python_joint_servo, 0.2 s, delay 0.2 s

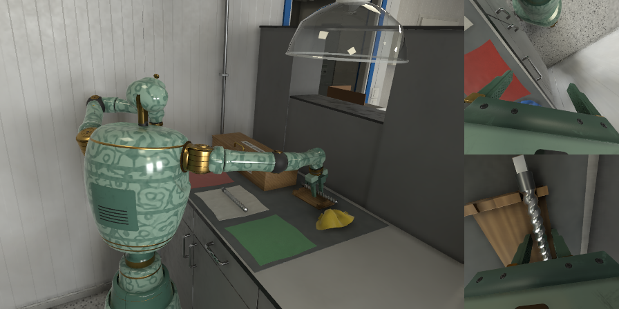R joints 87 64 -87 39 -114 79 -97, 516 -696 930, 21 -17 -96, 74 -62 27, 39. L joints 119 36 -98 119 -105 103 -131, 393 122 1070, 0 0 -100, 0 100 0, 110. Torso joints 318. Base. Camera -1015 -658 1644, 91 24 -34, 28 -96 5
right.servo_j([1.518, 1.123, -1.516, 0.684, -1.997, 1.383, -1.690])
right.gripper.move(0.039)
left.servo_j([2.081, 0.630, -1.716, 2.079, -1.834, 1.805, -2.289])
left.gripper.move(0.110)
torso.move(0.318)
base.move(0.000, 0.000, 0.000)

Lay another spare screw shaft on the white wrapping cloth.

right.servo_j([1.520, 1.120, -1.516, 0.678, -1.997, 1.385, -1.694])
right.gripper.move(0.019)
